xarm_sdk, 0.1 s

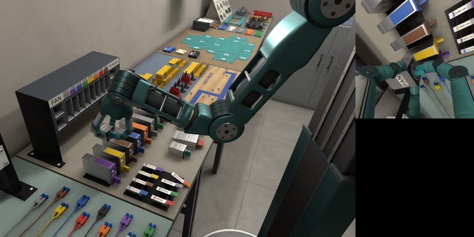R 535 -111 156, 24 -12 -96, -7 99 -14, 36, tips 0 -26 152, 22 13 151, -24 14 152. Base. Camera 395 551 684, -8 -81 -58, -100 4 7
arm.set_servo_cartesian([535.0, -111.4, 156.0, -171.8, 13.5, -174.0])
arm.set_gripper_position(206)
arm.move_thumb(0.0, -26.1, 151.5)
arm.move_index(22.0, 12.7, 151.0)
arm.move_middle(-23.6, 13.6, 151.6)
base.move(0.0, 0.0, 0.0)

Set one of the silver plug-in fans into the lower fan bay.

arm.set_servo_cartesian([585.1, -110.4, 161.5, -171.4, 14.3, -174.5])
arm.set_gripper_position(122)
arm.move_thumb(0.0, -0.4, 139.0)
arm.move_index(-7.4, -4.1, 132.7)
arm.move_middle(7.4, -4.6, 131.7)
